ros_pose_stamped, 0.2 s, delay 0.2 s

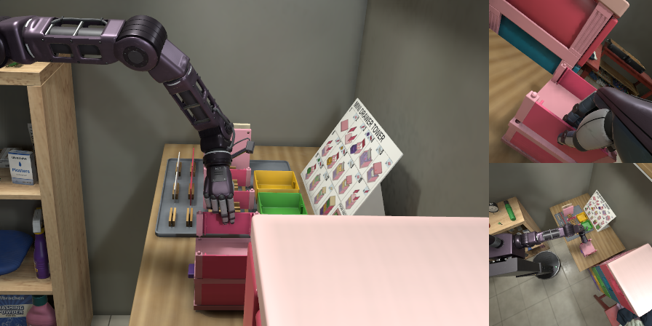R 86 -663 916, -2 -13 -99, -97 -24 6, 0, tips 13 33 105, 20 44 106, 6 45 106, -8 35 48, -18 34 44. Base. Camera -922 -874 1525, 89 16 -42, 20 -98 5
pose: {position: {x: 0.0858, y: -0.6625, z: 0.9162}, orientation: {x: 0.786, y: -0.615, z: 0.031, w: 0.060}}
gripper: {position: 0.0000}
thumb: {thumb_x: 0.0132, thumb_y: 0.0332, thumb_z: 0.1054}
index: {index_x: 0.0205, index_y: 0.0444, index_z: 0.1058}
middle: {middle_x: 0.0055, middle_y: 0.0446, middle_z: 0.1061}
ring: {ring_x: -0.0084, ring_y: 0.0352, ring_z: 0.0482}
little: {little_x: -0.0183, little_y: 0.0343, little_z: 0.0441}
base: {forward: 0.0000, left: 0.0000, turn_left: 0.000}

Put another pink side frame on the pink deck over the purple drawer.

pose: {position: {x: 0.0865, y: -0.6631, z: 0.9046}, orientation: {x: 0.789, y: -0.612, z: 0.029, w: 0.055}}
thumb: {thumb_x: 0.0148, thumb_y: 0.0442, thumb_z: 0.1020}
index: {index_x: 0.0192, index_y: 0.0391, index_z: 0.1036}
middle: {middle_x: 0.0053, middle_y: 0.0392, middle_z: 0.1033}
ring: {ring_x: -0.0084, ring_y: 0.0353, ring_z: 0.0479}
little: {little_x: -0.0180, little_y: 0.0343, little_z: 0.0441}
